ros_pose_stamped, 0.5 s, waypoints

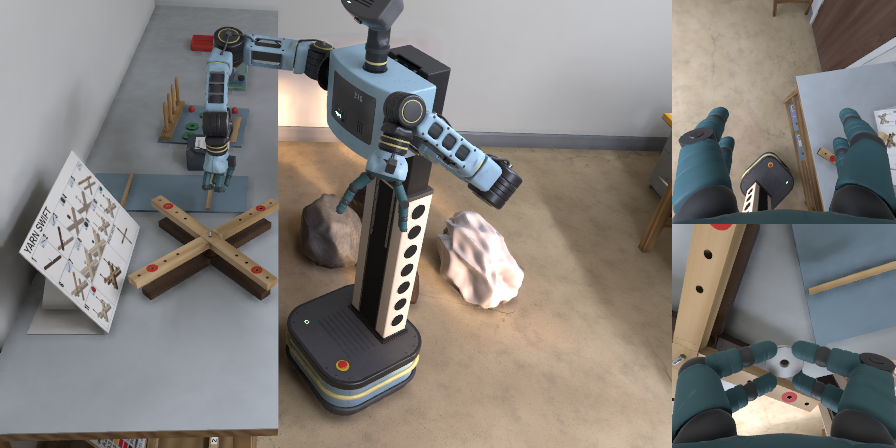R 457 -154 129, -1 -1 -100, -72 -70 1, 12, tips 19 -13 109, 19 15 109, -19 16 110, -19 -15 109. L 402 471 436, 42 24 -88, 73 -67 16, 112, tips 19 66 131, 19 -66 131, -19 -66 131, -19 66 131. Base. Camera 1076 1238 1196, -48 -63 -61, -83 56 7
right_pose: {position: {x: 0.4574, y: -0.1539, z: 0.1287}, orientation: {x: 0.921, y: -0.389, z: -0.002, w: 0.005}}
right_gripper: {position: 0.0116}
right_thumb: {thumb_x: 0.0186, thumb_y: -0.0133, thumb_z: 0.1094}
right_index: {index_x: 0.0186, index_y: 0.0145, index_z: 0.1091}
right_middle: {middle_x: -0.0186, middle_y: 0.0158, middle_z: 0.1095}
right_ring: {ring_x: -0.0186, ring_y: -0.0148, ring_z: 0.1093}
left_pose: {position: {x: 0.4021, y: 0.4706, z: 0.4356}, orientation: {x: -0.878, y: -0.409, z: -0.247, w: 0.023}}
left_gripper: {position: 0.1117}
left_thumb: {thumb_x: 0.0186, thumb_y: 0.0661, thumb_z: 0.1310}
left_index: {index_x: 0.0186, index_y: -0.0661, index_z: 0.1311}
left_middle: {middle_x: -0.0186, middle_y: -0.0661, middle_z: 0.1311}
left_ring: {ring_x: -0.0186, ring_y: 0.0661, ring_z: 0.1310}
base: {forward: 0.0000, left: 0.0000, turn_left: 0.000}

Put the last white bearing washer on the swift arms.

right_pose: {position: {x: 0.5358, y: -0.0224, z: 0.1288}, orientation: {x: 0.936, y: -0.353, z: 0.000, w: 0.000}}
right_gripper: {position: 0.0000}
right_thumb: {thumb_x: 0.0186, thumb_y: -0.0093, thumb_z: 0.1068}
right_index: {index_x: 0.0186, index_y: 0.0087, index_z: 0.1054}
right_middle: {middle_x: -0.0186, middle_y: 0.0097, middle_z: 0.1054}
right_ring: {ring_x: -0.0186, ring_y: -0.0097, ring_z: 0.1062}
left_pose: {position: {x: 0.4020, y: 0.4712, z: 0.4353}, orientation: {x: -0.878, y: -0.409, z: -0.247, w: 0.022}}
base: {forward: -0.0001, left: 0.0001, turn_left: 0.000}
